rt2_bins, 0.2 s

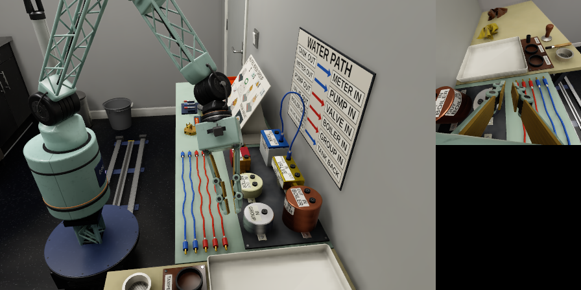R 663 -577 104, 8 -66 -75, -95 18 -25, 20. Camera 554 -1172 701, 10 83 -55, 99 -12 0

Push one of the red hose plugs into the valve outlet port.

0 119 115 122 107 148 133 226
